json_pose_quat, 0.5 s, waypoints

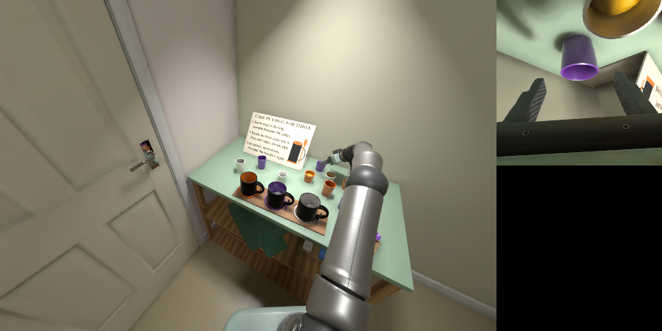R 764 -332 83, 60 25 -76, -38 92 0, 80. Camera 19 148 667, 78 -2 -63, -3 -100 0
{"arm": {"position": [0.764, -0.332, 0.083], "rotation": [0.337, -0.182, 0.921, 0.068], "gripper": 0.080}}

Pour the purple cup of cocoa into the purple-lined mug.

{"arm": {"position": [0.772, -0.328, 0.078], "rotation": [0.338, -0.183, 0.921, 0.068]}}
